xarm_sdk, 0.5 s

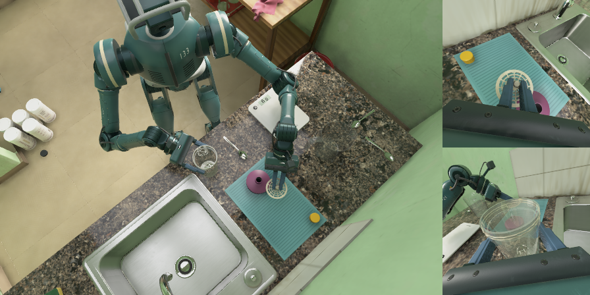R 495 32 1054, 59 76 -27, 79 -61 -1, 78. L 646 256 1014, 66 -28 -70, -39 -92 -1, 13. Base. Camera 819 43 2074, -33 5 -94, 27 96 -4
right.set_servo_cartesian([494.9, 32.5, 1053.7, -178.7, -74.4, 50.9])
right.set_gripper_position(602)
left.set_servo_cartesian([646.1, 255.9, 1013.5, -179.5, -45.5, -23.5])
left.set_gripper_position(103)
base.move(0.0, 0.0, 0.0)

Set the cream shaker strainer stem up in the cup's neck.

right.set_servo_cartesian([494.8, 32.3, 1054.1, -178.7, -74.4, 51.0])
right.set_gripper_position(497)
left.set_servo_cartesian([592.5, 178.7, 1100.8, -179.9, -45.7, -29.9])
left.set_gripper_position(0)
